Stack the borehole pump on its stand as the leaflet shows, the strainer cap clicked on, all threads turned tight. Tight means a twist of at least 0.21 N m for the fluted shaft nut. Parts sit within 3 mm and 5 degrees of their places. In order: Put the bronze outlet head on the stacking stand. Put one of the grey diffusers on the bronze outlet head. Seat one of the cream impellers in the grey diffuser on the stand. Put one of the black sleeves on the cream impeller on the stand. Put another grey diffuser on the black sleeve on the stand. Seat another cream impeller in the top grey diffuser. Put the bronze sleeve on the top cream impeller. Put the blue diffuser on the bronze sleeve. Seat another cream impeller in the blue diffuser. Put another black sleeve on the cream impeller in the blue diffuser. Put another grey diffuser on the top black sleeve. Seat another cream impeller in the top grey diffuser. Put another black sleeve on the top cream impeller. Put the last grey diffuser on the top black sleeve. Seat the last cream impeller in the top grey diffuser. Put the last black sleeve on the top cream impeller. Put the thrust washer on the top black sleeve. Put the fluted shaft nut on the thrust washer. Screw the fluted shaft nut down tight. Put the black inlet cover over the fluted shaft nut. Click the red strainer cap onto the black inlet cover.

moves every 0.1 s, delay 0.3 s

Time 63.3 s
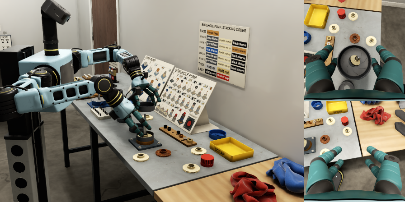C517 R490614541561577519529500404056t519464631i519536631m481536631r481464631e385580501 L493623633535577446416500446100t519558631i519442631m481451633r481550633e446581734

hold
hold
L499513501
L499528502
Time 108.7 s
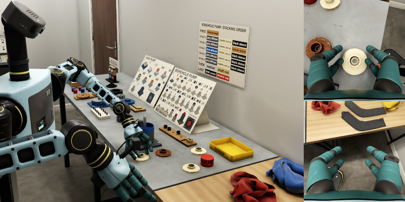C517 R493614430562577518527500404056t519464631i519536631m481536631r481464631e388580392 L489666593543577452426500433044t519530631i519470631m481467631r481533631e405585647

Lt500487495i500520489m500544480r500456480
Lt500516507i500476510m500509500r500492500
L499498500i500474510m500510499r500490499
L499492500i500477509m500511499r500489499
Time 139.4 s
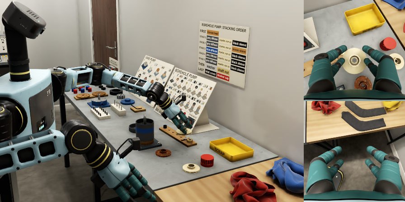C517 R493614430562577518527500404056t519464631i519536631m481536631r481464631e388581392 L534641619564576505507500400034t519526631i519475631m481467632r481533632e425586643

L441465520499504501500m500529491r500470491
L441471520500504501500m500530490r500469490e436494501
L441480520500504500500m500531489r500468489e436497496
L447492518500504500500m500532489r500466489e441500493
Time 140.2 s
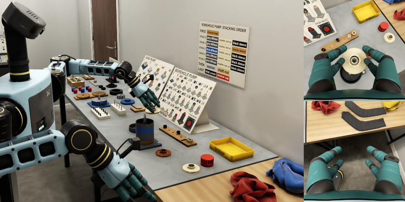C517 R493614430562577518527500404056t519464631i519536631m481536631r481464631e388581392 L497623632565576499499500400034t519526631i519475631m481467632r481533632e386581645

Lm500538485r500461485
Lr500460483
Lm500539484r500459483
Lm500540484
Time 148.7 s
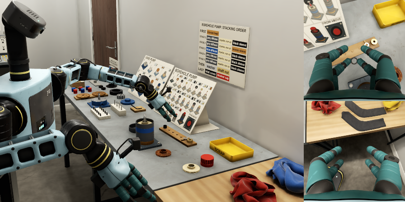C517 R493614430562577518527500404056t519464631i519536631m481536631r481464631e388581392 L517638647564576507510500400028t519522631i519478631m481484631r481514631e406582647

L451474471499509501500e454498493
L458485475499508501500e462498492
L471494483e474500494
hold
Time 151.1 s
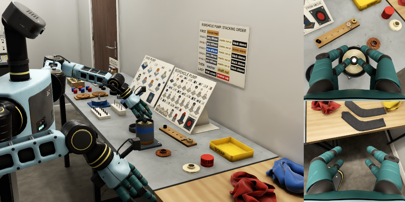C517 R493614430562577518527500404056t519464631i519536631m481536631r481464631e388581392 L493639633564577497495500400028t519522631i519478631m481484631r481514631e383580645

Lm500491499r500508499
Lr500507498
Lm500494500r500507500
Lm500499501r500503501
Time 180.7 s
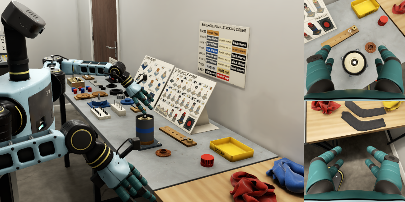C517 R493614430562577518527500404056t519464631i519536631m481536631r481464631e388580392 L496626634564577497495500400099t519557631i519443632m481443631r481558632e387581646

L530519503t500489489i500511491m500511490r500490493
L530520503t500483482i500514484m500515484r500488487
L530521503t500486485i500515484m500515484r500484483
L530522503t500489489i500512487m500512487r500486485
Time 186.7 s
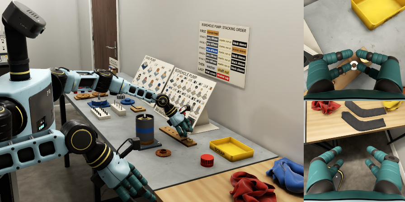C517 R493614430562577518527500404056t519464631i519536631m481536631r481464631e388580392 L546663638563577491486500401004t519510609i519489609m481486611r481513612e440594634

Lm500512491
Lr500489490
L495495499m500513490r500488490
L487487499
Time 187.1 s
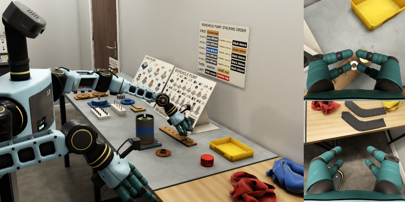C517 R493614430562577518527500404056t519464631i519536631m481536631r481464631e388580392 L546662638563577491486500401004t519510609i519489609m481486611r481513611e440594634

L477477498m500514489r500488490
L466468496r500487489
L459461495m500515488
L454456494
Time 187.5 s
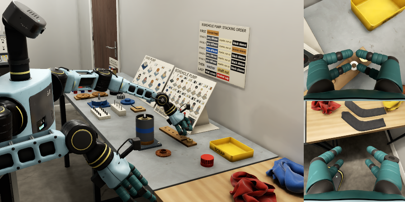C517 R493614430562577518527500404056t519464631i519536631m481536631r481464631e388580392 L544660638563577491486500401004t519510609i519489609m481486611r481513610e436592637

L452455494m500516487r500486488
L450455493
L448456493m500516486
L447457493m500517485r500485487
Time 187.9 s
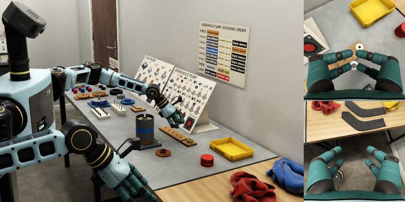C517 R493614430562577518527500404056t519464631i519536631m481536631r481464631e388580392 L530647637564577492487500401004t519510609i519489609m481486611r481513610e421586644

L445463494e444493504
L443471494m500517485r500484487e443497500
L445483493m500518484r500484486
L452496494
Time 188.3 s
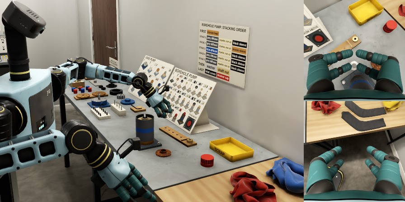C517 R493614430562577518527500404056t519464631i519536631m481536631r481464631e388580392 L514633635564576492487501401004t519510609i519489609m481486611r481513610e403582647

L464504495m500519483r500483486
Lm500519482r500483485
hold
L496501499m500520481r500482484
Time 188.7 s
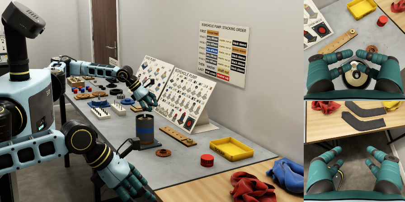C517 R493614430562577518527500404056t519464631i519536631m481536631r481464631e388581392 L500630633564576492487501401004t519510609i519489609m481486611r481513610e387581646

hold
Lm500520480
L498499500r500481483
L498501500m500521479
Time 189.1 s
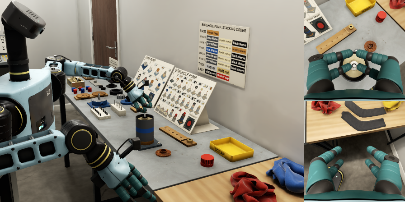C517 R493614430562577518527500404056t519464631i519536631m481536631r481464631e388581392 L496631633563577491486500401004t519510609i519489609m481486611r481513610e385581645

L498504501
L498506500m500521478r500480482
L498507500m500522478
L498506500m500522477r500480481
hold
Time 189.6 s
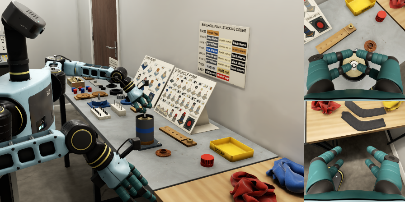C517 R493614430562577518527500404056t519464631i519536631m481536631r481464631e388581392 L496632633563577491486500401004t519510609i519489609m481486611r481513610e385581645

Lm500523476r500479480
hold
Lm500523475
Lr500478479
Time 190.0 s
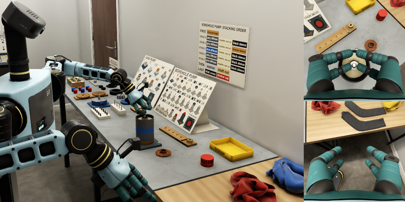C517 R493614430562577518527500404056t519464631i519536631m481536631r481464631e388581392 L496634633563577491486500401004t519510609i519489609m481487611r481513610e385581645

hold
L499501500m500524474r500478478
L499503500
L499505500r500477477
L499506500
L499505500
Lr500477476
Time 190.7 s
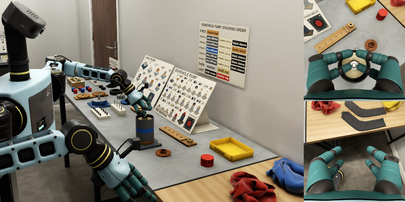C517 R493614430562577518527500404056t519464631i519536631m481536631r481464631e388581392 L496635633563577491486500401004t519510609i519489609m481487611r481513610e385581645

hold
Lr500476475
hold
hold
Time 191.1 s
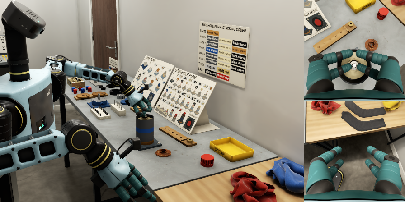C517 R493614430562577518527500404056t519464631i519536631m481536631r481464631e388581392 L496636633563577491486500401004t519510609i519489609m481486611r481513610e386581645

Lt500507500i500494500m500519476r500481477
Lt500511500i500489500m500515479r500486479
Li500490500m500514480r500487480
Lm500513482r500488483
Lm500512484r500489485
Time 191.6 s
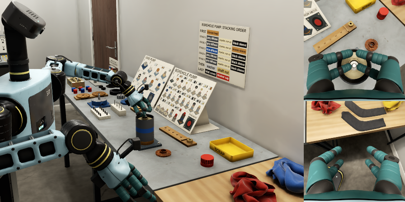C517 R493614430562577518527500404056t519464631i519536631m481536631r481464631e388581392 L496636633563577491486500401010t519513609i519487609m481486610r481513610e386581645

Lm500511486r500490488
Lm500510488r500491490
Lm500509490r500492492
Lm500508491r500493494
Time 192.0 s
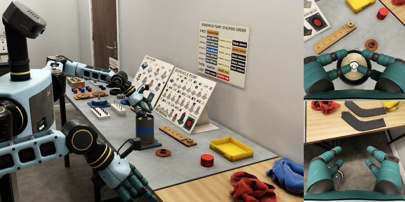C517 R493614430562577518527500404056t519464631i519536631m481536631r481464631e388581392 L496636633563577491486500401026t519521609i519479609m481486605r481514604e386581645

Lm500507493r500494495
Lm500506494r500495496
Lm500499501r500502502
Lm500492506r500509506
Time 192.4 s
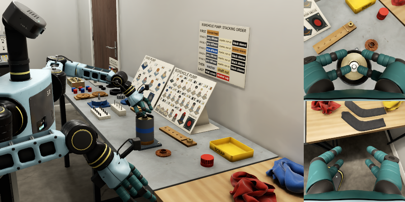C517 R493614430562577518527500404056t519464631i519536631m481536631r481464631e388581392 L496636633563577491486500401026t519521609i519479609m481486604r481514604e386581645

Lm500490507r500510507
Lr500508505
Lm500495503
L498499500
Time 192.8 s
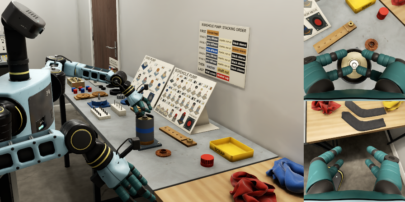C517 R493614430562577518527500404056t519464631i519536631m481536631r481464631e388581392 L496636633563577491486500401026t519521609i519479609m481486605r481515605e386581645

hold
hold
L499491500
L499482500
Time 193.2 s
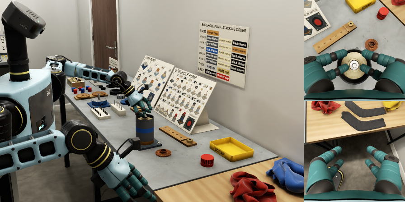C517 R493614430562577518527500404056t519464631i519536631m481536631r481464631e388581392 L496636633563577491486500401026t519521609i519479609m481480609r481521609e386581645

L499475500
L499474499
L499481499
L499489499
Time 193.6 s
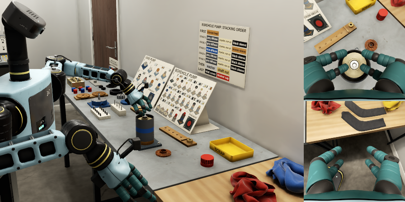C517 R493614430562577518527500404056t519464631i519536631m481536631r481464631e388581392 L496631633563577491486500401026t519521609i519479609m481479609r481521609e385580645

L499495500
hold
hold
hold
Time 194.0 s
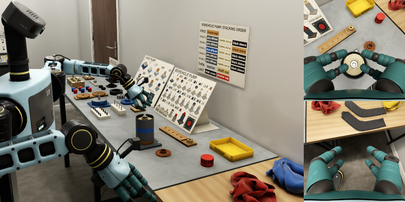C517 R493614430562577518527500404056t519464631i519536631m481536631r481464631e388581392 L496627633563577491486500401026t519521609i519479609m481479609r481521609e385580645

Lt500502503i500499502m500498503r500502503
Lt500511513i500489512m500488513r500511513
Lt500525520i500473521m500472521r500528521
Lt500538518i500462519m500462519r500538519
Lt500533510i500466511m500467511r500534511
Lt500520502i500481503m500481503r500519503
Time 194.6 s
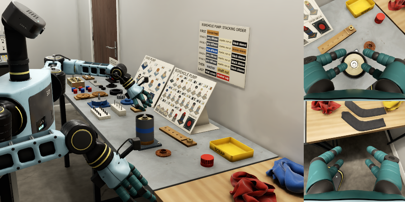C517 R493614430562577518527500404056t519464631i519536631m481536631r481464631e388581392 L496627633563577491486500401047t519532622i519469620m481469621r481531620e385580645

Li500489500m500489500r500511500
Lm500495499
Lt500501500r500503500
L505500500500499500500t500489500i500511500m500511500r500488500
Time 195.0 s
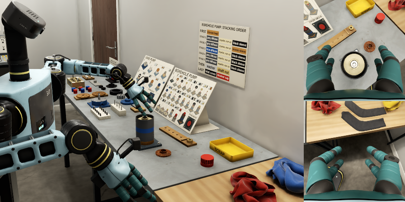C517 R493614430562577518527500404056t519464631i519536631m481536631r481464631e388581392 L496627633563577491486500401112t519565631i519436631m481436632r481564631e385580645

L516502499500498500500r500488500
L527505499500497500500t500489499m500511499r500489499
L535510499500497499500t500490499i500509499m500510499r500490499
L537514499500496499500t500489500i500510500m500510500r500489500
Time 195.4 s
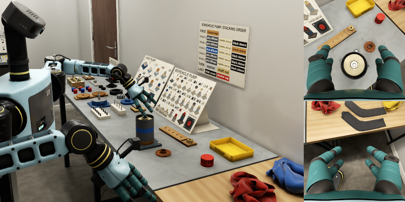C517 R493614430562577518527500404056t519464631i519536631m481536631r481464631e388581392 L497627633563577492487500401099t519557632i519442632m481442632r481558632e387580646

L537518498500496499500t500488500i500510499m500512500r500488500
L536520498500496500500t500488500i500511500m500512500r500488500
L535521498500496500500t500488500i500511500m500511500r500489500
L535522498t500488500i500512500m500512500r500488500
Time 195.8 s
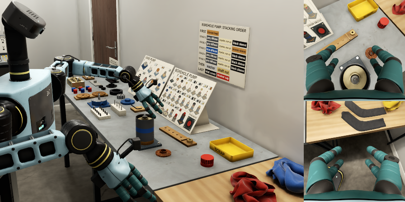C517 R493614430562577518527500404056t519464631i519536631m481536631r481464631e388581392 L509631633564577494491500400076t519544631i519452631m481453631r481546631e398581647

L535523499501496499500t500495500i500512500m500512500r500489500
L535523499501496499500t500495500i500510500m500505500r500495500
L535523499501496499500i500505500m500505500r500495500
L535523499500496499500t500496499i500504499m500505499r500495499
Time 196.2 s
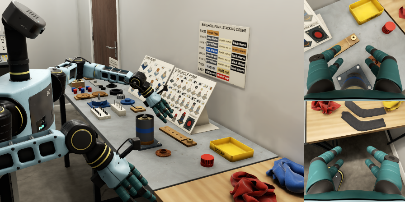C517 R493614430562577518527500404056t519464631i519536631m481536631r481464631e388581392 L521638632564577496494499400049t519531631i519465631m481467631r481533631e411583646

L535523498500496499500t500489497i500516496m500518496r500482496e539507488
L535523498t500499500i500502500m500501500r500499500
L535523499501497499500t500502501
L534522499501496500500
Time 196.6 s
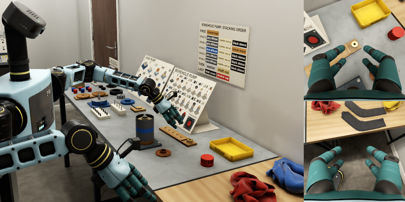C517 R493614430562577518527500404056t519464631i519536631m481536631r481464631e388581392 L532646632564577499499499400036t519526630i519473631m481475630r481525630e423586643

L533522499
L526518499500497500500t500501500i500498500
L517511499500498499500
hold
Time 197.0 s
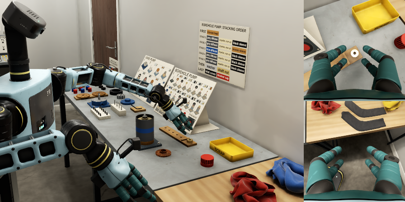C517 R493614430562577518527500404056t519464631i519536631m481536631r481464631e388581392 L545654631564577501502500400038t519527631i519473631m481472631r481527631e435589638

hold
hold
L499499500
hold
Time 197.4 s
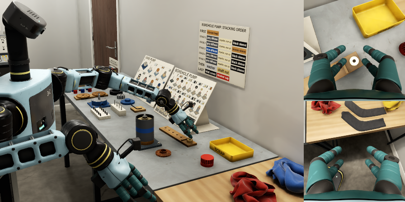C517 R493614430562577518527500404056t519464631i519536631m481536631r481464631e388581392 L548656631564577502504500400040t519528631i519472631m481472631r481528631e439591635

L499505500
L499514501
L499520501
L499520500
L499515500
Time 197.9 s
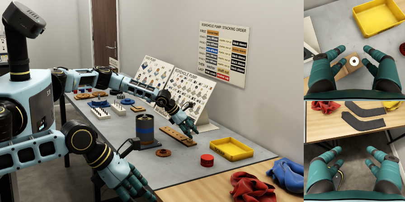C517 R493614430562577518527500404056t519464631i519536631m481536631r481464631e388581392 L548659631564577502504500400040t519528631i519472631m481472631r481528631e440591635

L499509500
hold
hold
hold
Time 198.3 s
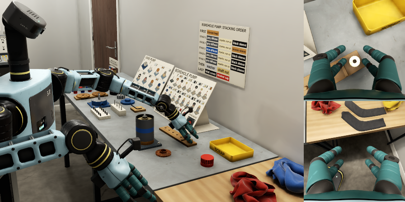C517 R493614430562577518527500404056t519464631i519536631m481536631r481464631e388581392 L548664632564577502504500400040t519528631i519472631m481472631r481528631e441594633

L499499500
hold
Lm500509501r500491501
Lm500510500r500490500
Lm500510500r500490500
Lm500511499r500489499
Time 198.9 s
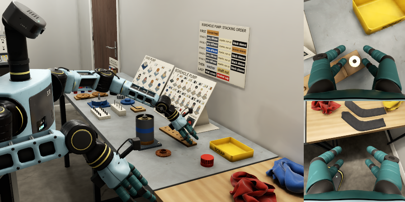C517 R493614430562577518527500404056t519464631i519536631m481536631r481464631e388581392 L548664632564577502504500400040t519528631i519472631m481473631r481527631e441594633

Lm500512498r500488498
hold
hold
hold
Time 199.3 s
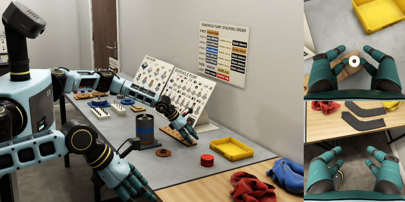C517 R493614430562577518527500404056t519464631i519536631m481536631r481464631e388581392 L548664632564577502504500400040t519528631i519472631m481480633r481520633e441594633

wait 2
L499492500
L498484500
L493472500500499500500
L485464500500497500500
L471457501500495500500
